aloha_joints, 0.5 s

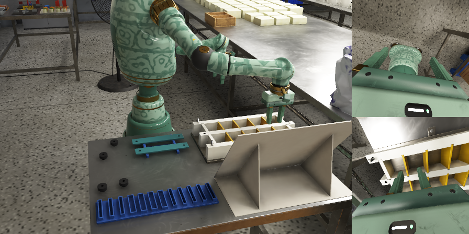R joints 29 66 -16 62 -148 106 35, 394 -648 915, 0 -1 -100, -100 -2 0, 36. L joints 28 -6 -38 87 63 -139 93, 412 13 835, 0 0 -100, 0 -100 0, 110. Torso joints 377. Base. Camera -262 -1676 1545, 22 86 -47, 97 -24 1
[0.485, -0.105, -0.657, 1.519, 1.097, -2.426, 1.631, 1.00, 0.503, 1.156, -0.276, 1.077, -2.578, 1.855, 0.614, 0.32, 0.377, 0.000, 0.000, 0.000]

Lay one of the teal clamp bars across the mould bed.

[0.485, -0.103, -0.659, 1.518, 1.095, -2.421, 1.629, 1.00, -0.083, 1.464, -0.131, 1.372, -2.054, 1.482, 0.771, 0.43, 0.378, 0.000, 0.000, 0.001]
